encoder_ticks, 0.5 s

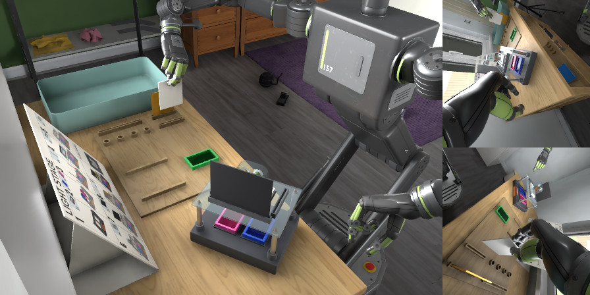R joints 84 90 -80 105 123 -63 -86, 420 -378 961, 40 -2 -92, 7 100 1, 0, tips 15 40 124, 24 53 125, 6 53 125, -10 41 58, -21 40 53. L joints 58 93 -62 112 121 -47 -90, 423 362 935, 52 4 -85, -8 100 0, 12, tips 15 -27 124, 15 -66 125, 7 -43 74, -10 -40 66, -21 -39 60. Torso joints 370. Base. Camera 948 610 1567, -47 -64 -62, -81 59 1
3000,3067,1133,3238,3447,1333,1069,0,15,40,124,24,53,125,6,53,125,-10,41,58,-21,40,53,2703,3110,1338,3326,3425,1514,1022,12,15,-27,124,15,-66,125,7,-43,74,-10,-40,66,-21,-39,60,370,0,0,2048

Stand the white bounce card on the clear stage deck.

3122,2941,1107,3325,3404,1331,1254,0,16,53,119,22,47,123,6,46,122,-11,42,56,-21,42,51,2778,3108,1265,3326,3420,1512,1024,13,15,-27,124,14,-67,125,7,-43,74,-10,-41,66,-21,-39,60,371,0,0,2048
